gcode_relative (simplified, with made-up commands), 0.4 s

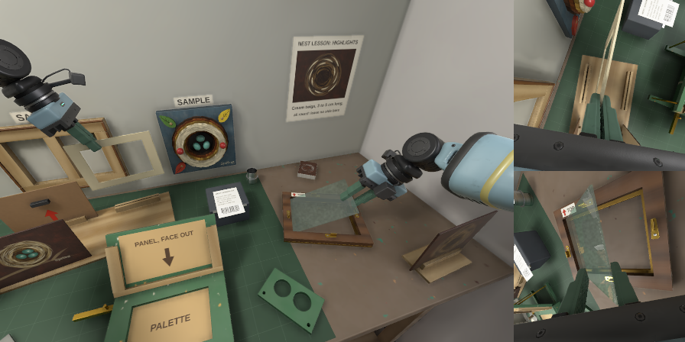R 657 -149 115, 7 54 -84, 12 -84 -53, 32. L 557 517 265, 24 -30 -92, -82 -57 -3, 2. Base. Camera 184 18 522, 79 17 -59, 21 -98 0

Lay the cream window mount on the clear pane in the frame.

T1 G91 G1 X2.7 Y-19.6 Z-45.6
T2 G91 G1 X-29.5 Y-71.7 Z71.4 A-4.4 B-7.8 C-10.5 S0.1
